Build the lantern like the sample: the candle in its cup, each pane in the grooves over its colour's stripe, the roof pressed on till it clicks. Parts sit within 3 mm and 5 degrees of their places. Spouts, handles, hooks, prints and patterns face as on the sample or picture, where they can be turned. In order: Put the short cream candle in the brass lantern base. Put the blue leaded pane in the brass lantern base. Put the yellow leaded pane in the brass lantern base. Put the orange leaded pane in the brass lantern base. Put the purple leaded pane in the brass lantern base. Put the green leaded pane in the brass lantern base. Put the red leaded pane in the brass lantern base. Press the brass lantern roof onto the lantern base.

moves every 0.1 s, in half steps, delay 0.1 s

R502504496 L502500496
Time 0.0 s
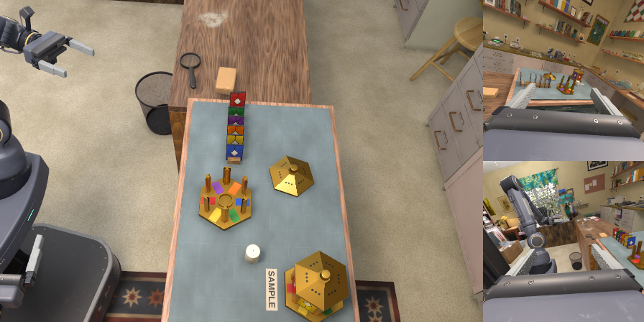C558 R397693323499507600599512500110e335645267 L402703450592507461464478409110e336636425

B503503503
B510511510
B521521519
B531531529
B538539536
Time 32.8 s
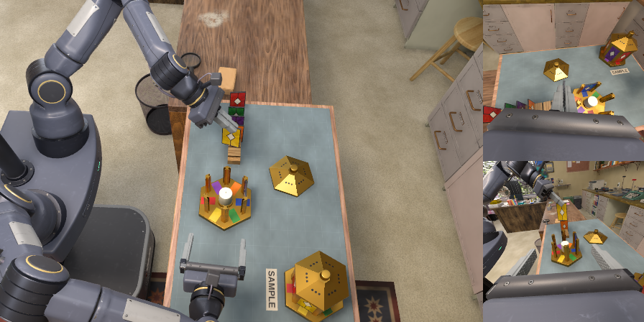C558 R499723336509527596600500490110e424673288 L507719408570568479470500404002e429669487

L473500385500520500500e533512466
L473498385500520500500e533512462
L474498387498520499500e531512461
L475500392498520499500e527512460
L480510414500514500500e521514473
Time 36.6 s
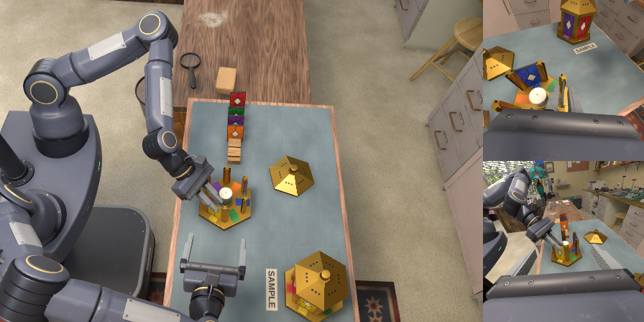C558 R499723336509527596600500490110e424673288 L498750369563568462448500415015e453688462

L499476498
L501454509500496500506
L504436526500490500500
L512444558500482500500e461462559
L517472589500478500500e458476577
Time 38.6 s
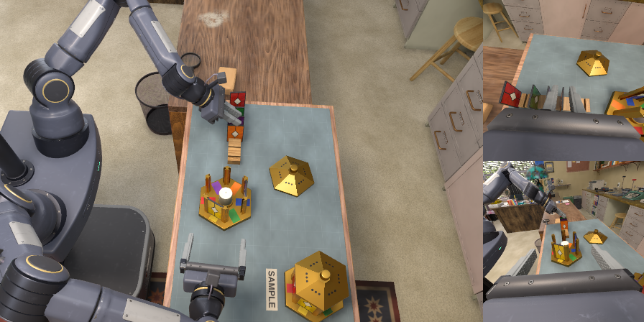C558 R499723336509527596600500490110e424673288 L512744439573568498498500400021e426676496

hold
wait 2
L497518495
L499534496
L499542496
L499534498502500501478
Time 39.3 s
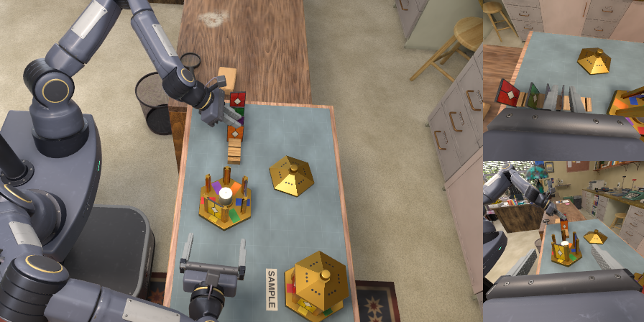C558 R499723336509527596600500490110e424673288 L512748438573568498498500400021e428679496

L497524497
L499512498
L499506498
hold
hold
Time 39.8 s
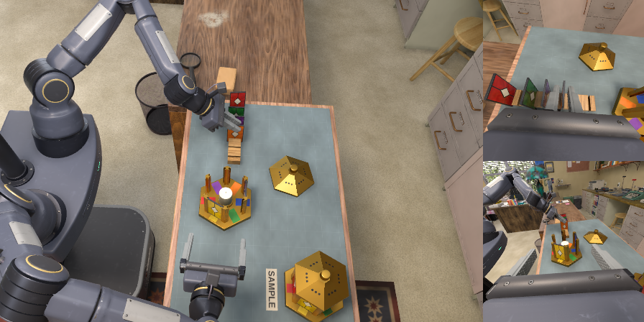C558 R499723336509527596600500490110e424673288 L512753438573568499498500400009e430682496

hold
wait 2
L497486497
L497468497
L499438498501502498500e462464509
L499414496501506498500e449452509
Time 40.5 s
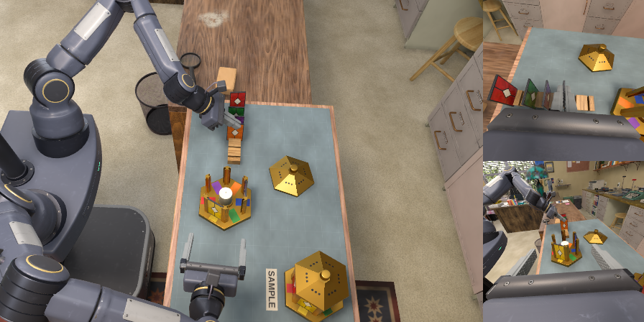C558 R499723336509527596600500490110e424673288 L512751438573568499498500400002e429680496

L498400493500512500500e439446508
L498400487500518500500e439450507
L500406466500524500500e456466505
L500420439500528500500e481484500
L502448411500528500500e510504495
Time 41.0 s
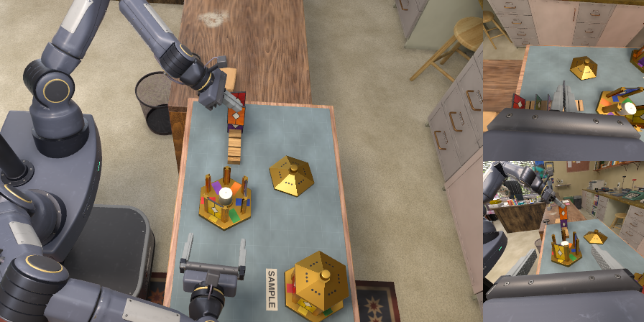C558 R499723336509527596600500490110e424673288 L512726436572568490486500401002e419667495

L502474392500528500500e533518487
L502492385500528500500
L500496385500528500500
L499500389500526500500
L499500395500524500500
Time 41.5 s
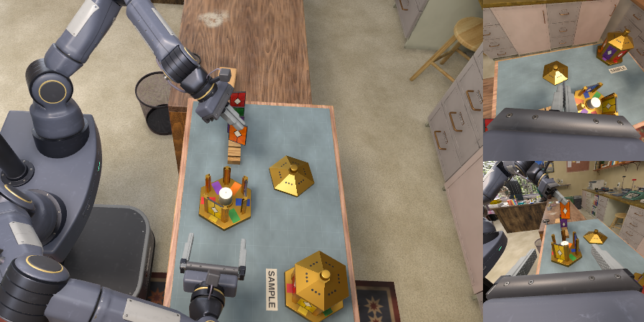C558 R499723336509527596600500490110e424673288 L512719410567569472462500408002e429670487

L499508416500520500500
L498518445500514500500e521528500
L499522470
L499520489
L497514497
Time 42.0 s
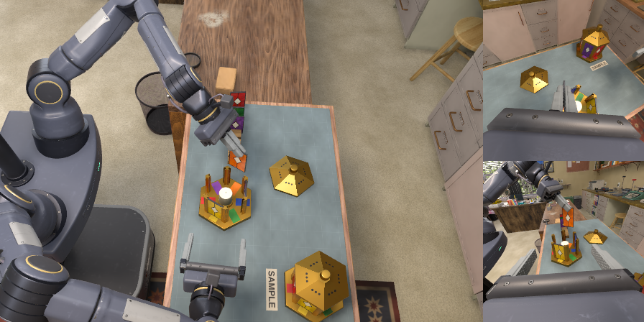C558 R499723336509527596600500490110e424673288 L513721392562569463448500414002e439675479

L496510499
L499506498
L499504498
hold
hold
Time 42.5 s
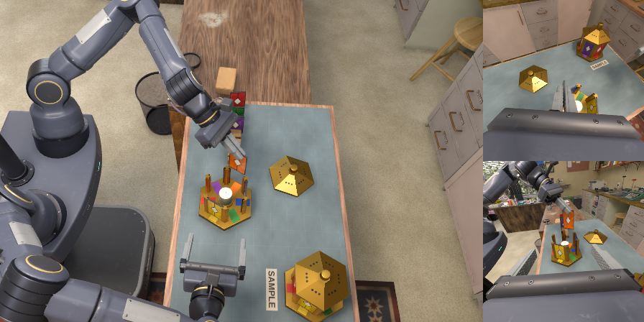C558 R499723336509527596600500490110e424673288 L513723392562569463448500414002e439675479

hold
L497508497
L497514497498500499500
L497520497
L499524498
L499528498
L499532498
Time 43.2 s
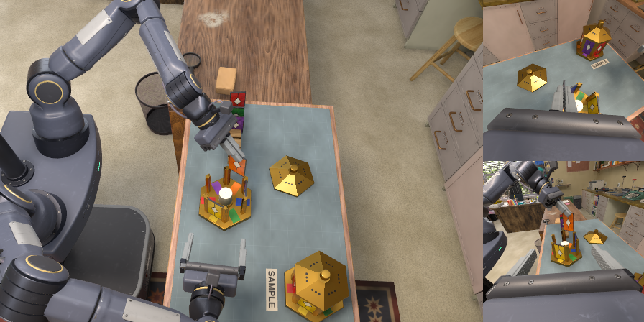C558 R499723336509527596600500490110e424673288 L512727392562568462448499414002e440677479

L497548497
L497564497
L499572498e510538522
L499568498e510540522
L497556497e504532520
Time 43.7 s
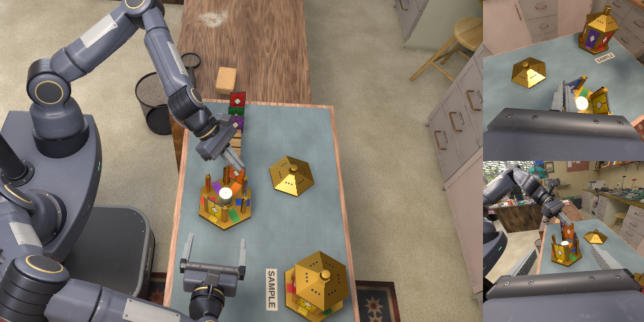C558 R499723336509527596600500490110e424673288 L513740392563568462448500414002e443682480

L497540497e499522518
L497524497e496516520
L499514498
L499508498
hold
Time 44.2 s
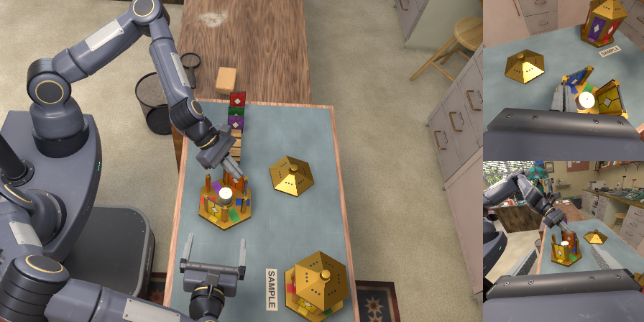C558 R499723336509527596600500490110e424673288 L512749392563568462448500414002e446688480

hold
L499504498500500500513
hold
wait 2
L499502498
hold
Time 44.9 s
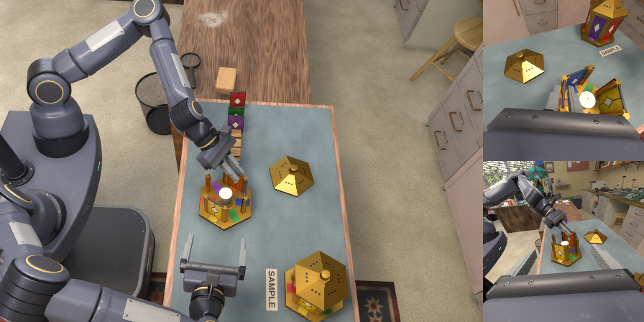C558 R499723336509527596600500490110e424673288 L513750392562568462448499414015e446688480

L497492497
L497478497
L498456506500496500506
L499436523502488501500
L499442550502482501500
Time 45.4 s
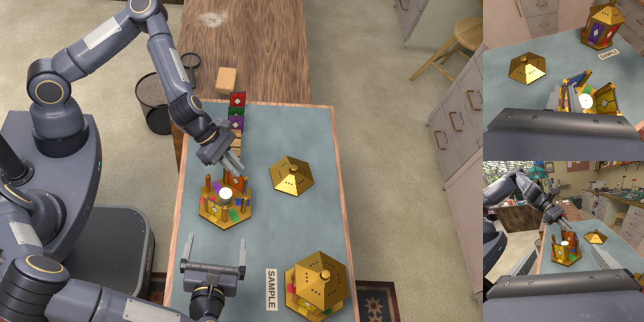C558 R499723336509527596600500490110e424673288 L513743393563568463450499413015e444685480

L498470583501476498500e443470556
L498498610500472500500e440484567
L498504616500470500500e436484566
L498504615500470500500e434482557
L498506615500470500500e434484553
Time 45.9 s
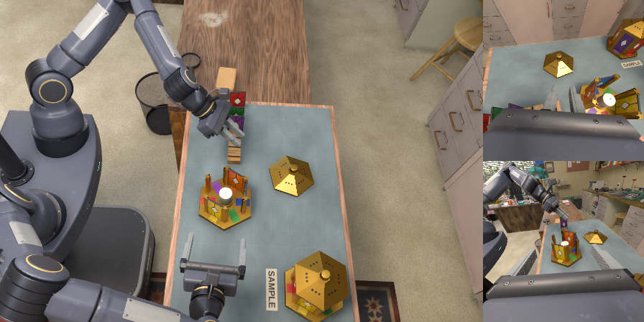C558 R499723336509527596600500490110e424673288 L512738418570568479471500404021e433676489

L497504612500470500500e435486547
L496504608502472501500e439486542
L496512589502476501500e454494534
L498524560501484498500
L499532529501492498500
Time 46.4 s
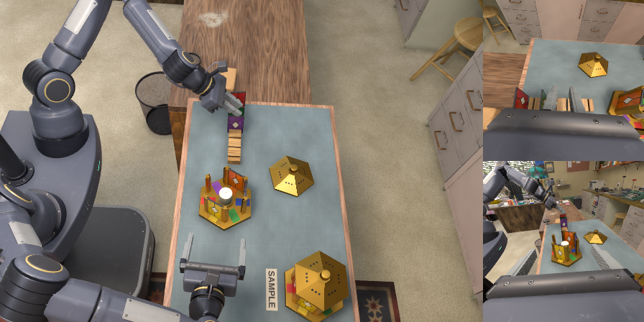C558 R499723336509527596600500490110e424673288 L512739445573568496494500400021e420672498

L499530510
L498518499
L497512495
L497508497
L499504498
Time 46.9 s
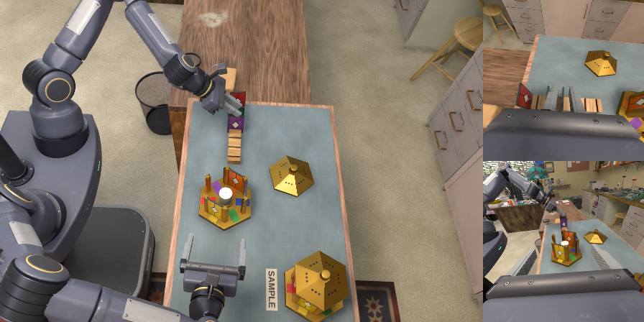C558 R499723336509527596600500490110e424673288 L512745447574568497496500400021e421675500

L499502498
hold
hold
L499518496500498500500
L499534496
L499542498
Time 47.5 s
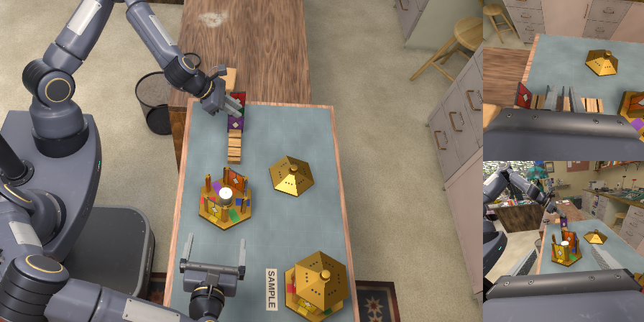C558 R499723336509527596600500490110e424673288 L512747447574568498497500400021e421676500

L499536498500498500478
L499526498
L499514498
hold
hold
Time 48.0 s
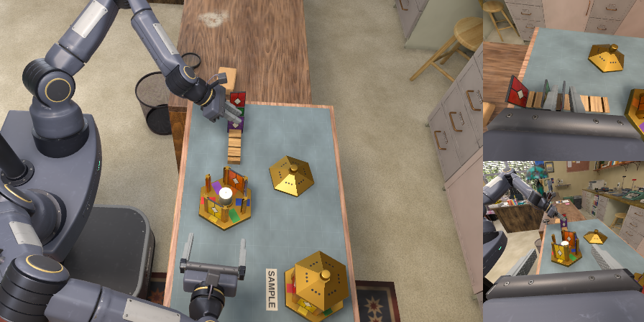C558 R499723336509527596600500490110e424673288 L512754447574568499498500400016e425682501

hold
hold
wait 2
L499486498
L499466498
L499436498502498501500e465460500
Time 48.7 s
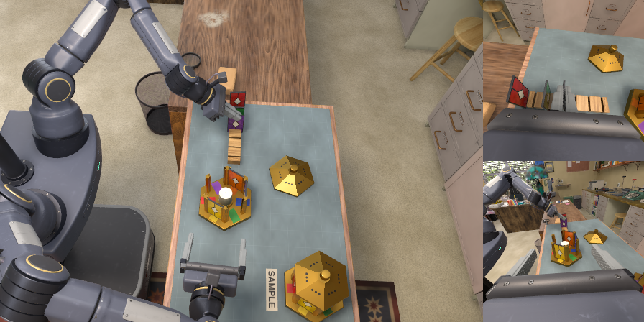C558 R499723336509527596600500490110e424673288 L512752448573568498498500400003e424681501

L497414497502494501500e461448492
L497398497500488500500e459442485
L497394491500482500500e465444479
L492408470500478500500
L485424445500476500500
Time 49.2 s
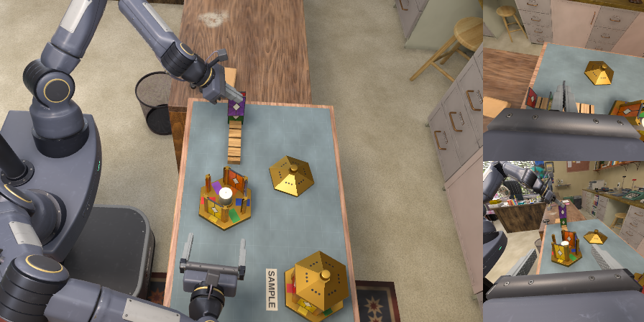C558 R499723336509527596600500490110e424673288 L512728447573568506508500400003e418667496

L480454421500476500500
L477480403500476500500
L474496394500478500500e558504440
L473498391501478498500e558510434
L473498396501480498500e551510428
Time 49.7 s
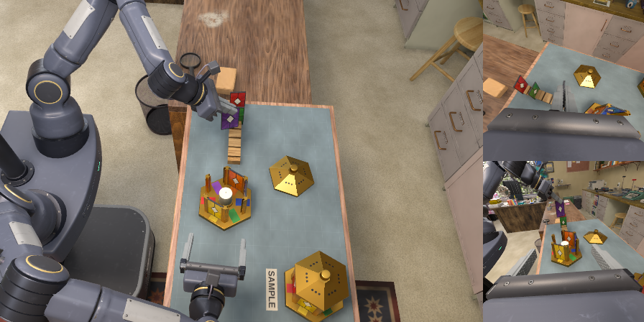C558 R499723336509527596600500490110e424673288 L507719425570568521529500404003e429663479

L473498396500480500500e547510422
L473496398500480500500e540510418
L474500400500480500500
L480508423500484500500
L487516448500490500500
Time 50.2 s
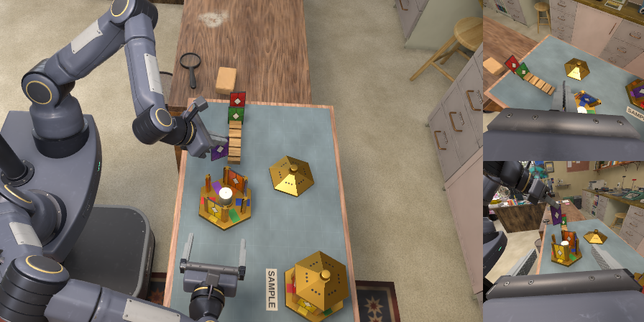C558 R499723336509527596600500490110e424673288 L500719399565568533545500411003e442666453

L493522475
L497520491
L499516498
L499510498
hold
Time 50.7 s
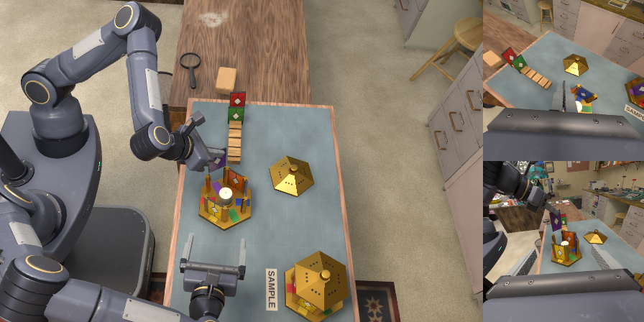C558 R499723336509527596600500490110e424673288 L499723395564568535548500412003e445669445

hold
hold
L499508498
L500516500
L500520500
L499522498
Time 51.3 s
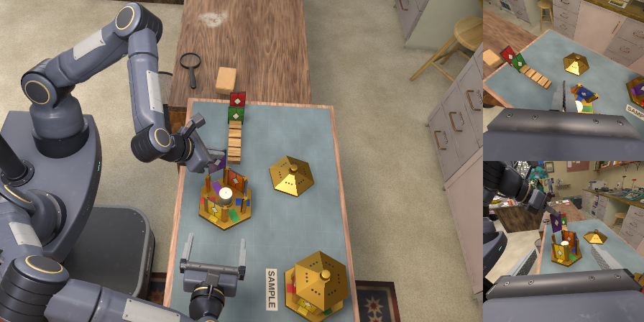C558 R499723336509527596600500490110e424673288 L499726395564568535548500412003e446669445

L497526497
L499532498
L499548498
L499564498e517528520
L499570498
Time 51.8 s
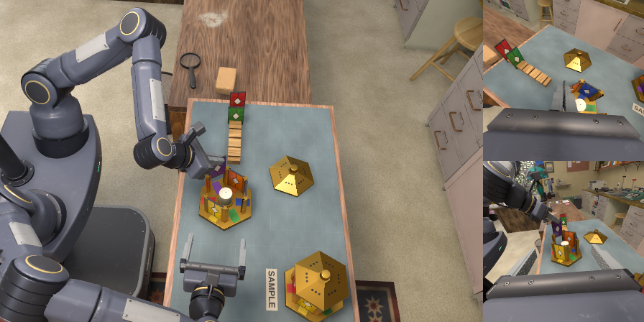C558 R499723336509527596600500490110e424673288 L499735395564568535548500412003e448672445

L499570498
L499554496
L499540496
L499524498
L499516498
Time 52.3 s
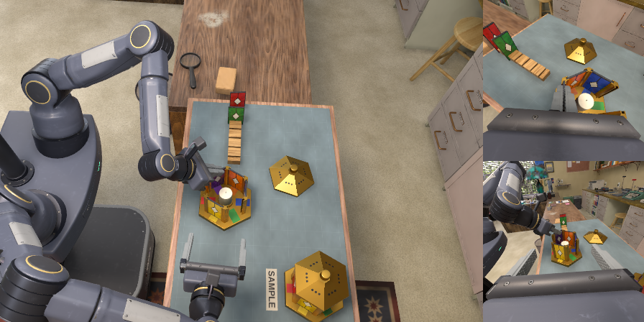C558 R499723336509527596600500490110e424673288 L499749395564568535548500412003e452680443

L499506498
hold
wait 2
L499504498500502500513
hold
L499504498500500500500
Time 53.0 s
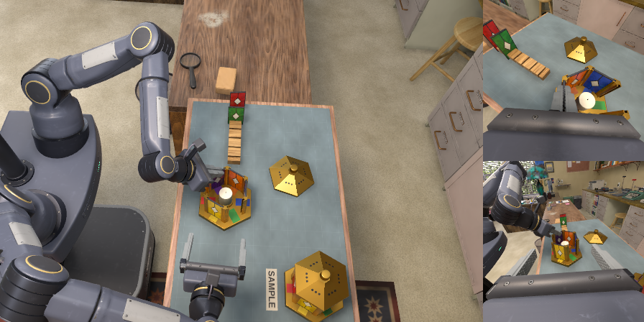C558 R499723336509527596600500490110e424673288 L499750395565568535548500412003e452681443

hold
L499490498
L499476498
L501456504500504500506
L503436518500510500500
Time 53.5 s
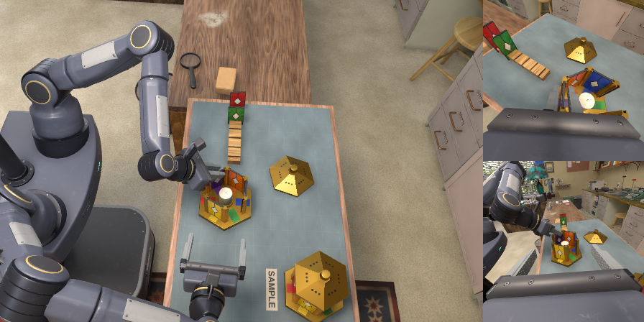C558 R499723336509527596600500490110e424673288 L499748395565568535548500412016e452679443

L509442545500516500500e464460596
L516470576500522500500e457468625
L522496599500524500500e447476639
L523502608500526500500e434476639
L523502603500526500500e425480628
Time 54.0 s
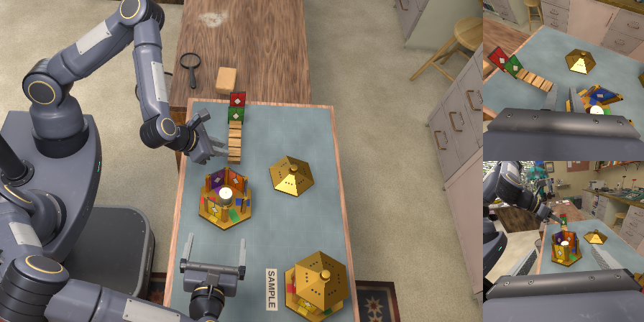C558 R499723336509527596600500490110e424673288 L503738410569568525534500406022e444671463

L522502605500524500500e416482618
L521504603500524500500e411486605
L520502605502526501500e406488595
L519502600501524498500
L520502598501522498500
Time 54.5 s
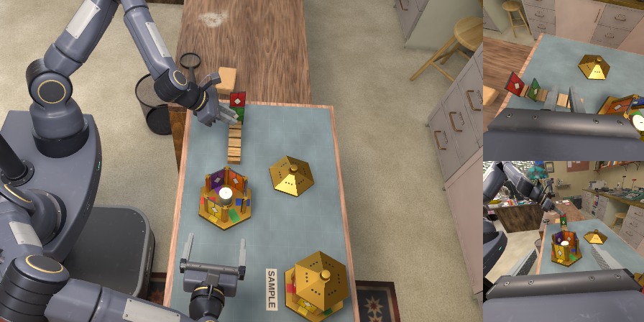C558 R499723336509527596600500490110e424673288 L508738438573568509512500401022e425667488

L517510581500520500500
L511522552500514500500
L504530526
L501528509
L499520498
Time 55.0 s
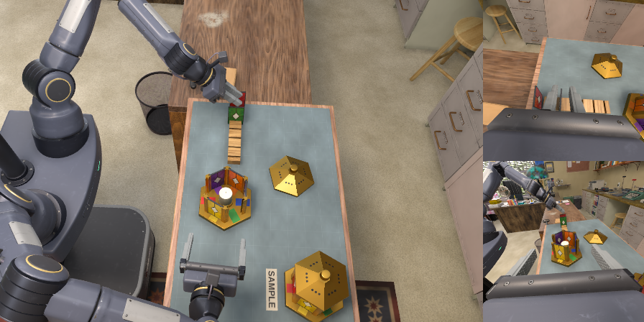C558 R499723336509527596600500490110e424673288 L512742456573568498497500400022e414667498

L499514498
L497510495
hold
hold
L499500498
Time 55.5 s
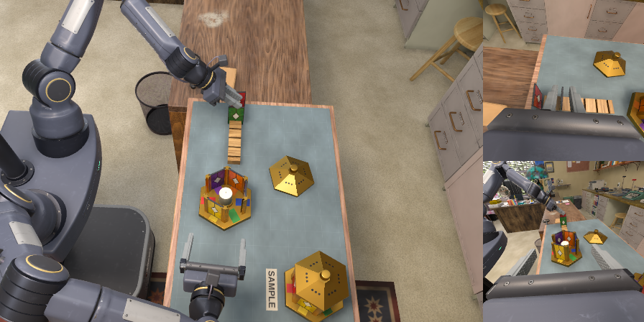C558 R499723336509527596600500490110e424673288 L512745456573568498498500400022e416669499

hold
L499510498
L497526497
L496536499
L496538499e505536525
L497530497500500500478
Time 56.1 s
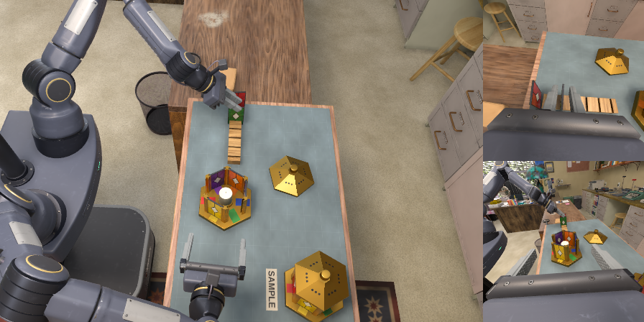C558 R499723336509527596600500490110e424673288 L512750456573568498497500400022e417672500

L497520495
hold
hold
hold
hold
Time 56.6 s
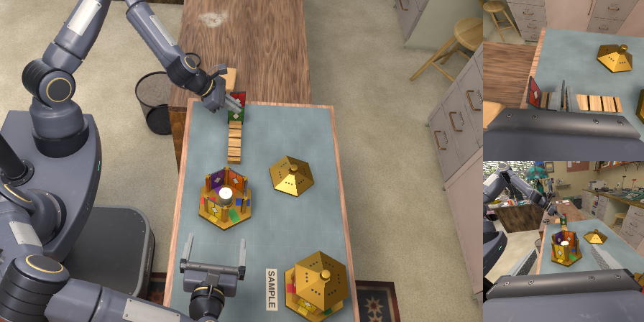C558 R499723336509527596600500490110e424673288 L512753456573568498497500400003e419676502

hold
hold
hold
L499484498
L499464498500498500500
L497430497500496500500
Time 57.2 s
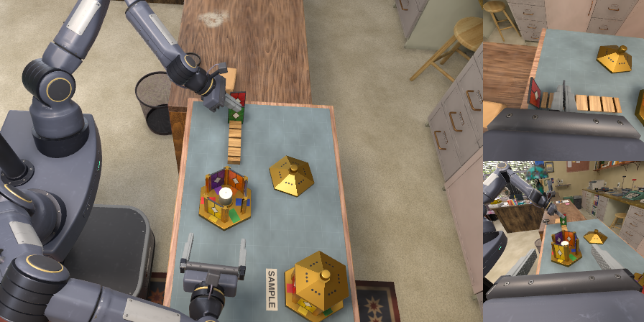C558 R499723336509527596600500490110e424673288 L512751456573568498498500400002e419675502

L497406497500492500500
L497390495502486501500e454440473
L500390487502480501500
L499408456500478500500
L501432423501478498500
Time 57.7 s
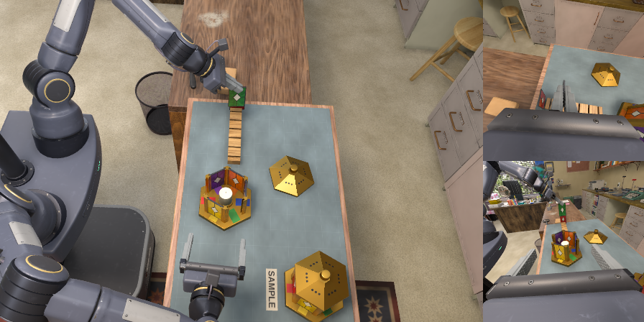C558 R499723336509527596600500490110e424673288 L512726455573568507509500400002e411661493

L499464399501482498500
L498488391500484500500
L499498387500486500500e569518452
L498500382500486500500e570522444
L498500382500486500500e564522434
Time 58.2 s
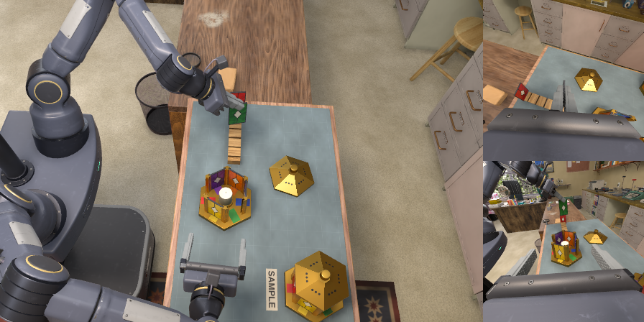C558 R499723336509527596600500490110e424673288 L512719429571568518524500403002e425660479

L498498384500486500500
L500498385501488498500
L498498382501486498500
L498498382500486500500
L498498384498486499500
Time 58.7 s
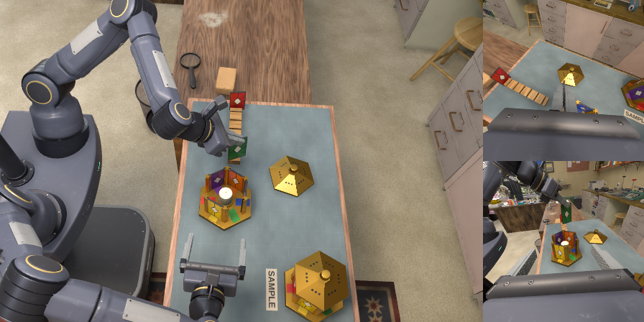C558 R499723336509527596600500490110e424673288 L512719399568568527537500407002e442666453

L498498384498486499500
L498500391501488498500
L500508412501490498500
L500518439501494498500
L501520471
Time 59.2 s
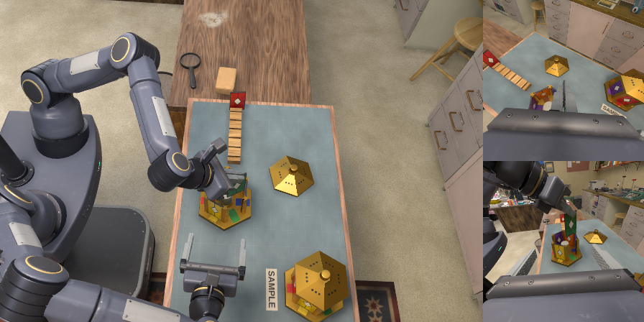C558 R499723335509527596600500490110e424673288 L512720373565568535547500412002e446673424

L499520489
L499514498
L499510498e511504526
Le509502524
hold
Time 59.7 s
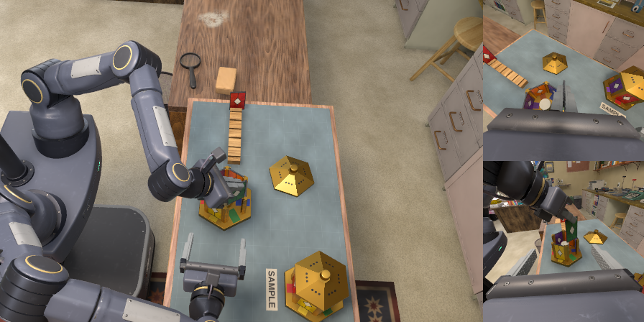C558 R499723336509527596600500490110e424673288 L512723371565568535547500412002e447676420

hold
hold
L499508496500498500500
L501514496
L501520496
L499522498
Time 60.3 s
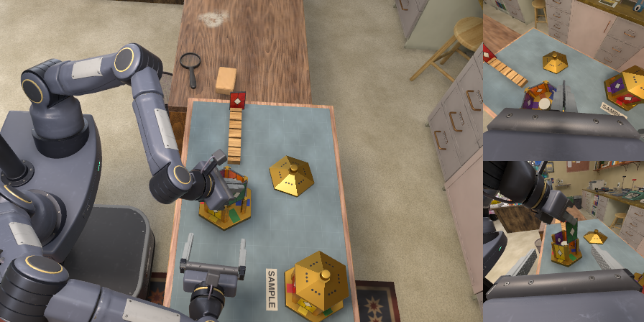C558 R499723336509527596600500490110e424673288 L512725371565568535548500412002e448678420

L499526498
L499532496
L499548496
L499566498
L499570498
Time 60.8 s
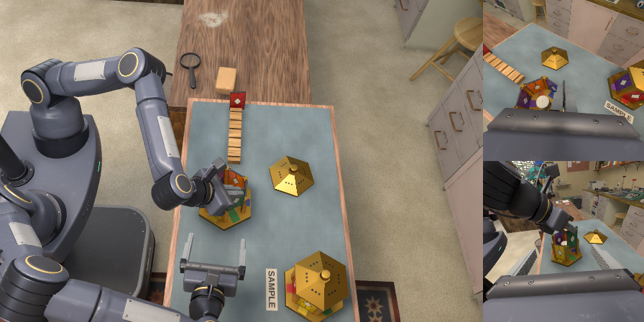C558 R499723336509527596600500490110e424673288 L512734371565568535548500412002e449681420

L499568498
L499556496
L499538498
L499524498
L499514498
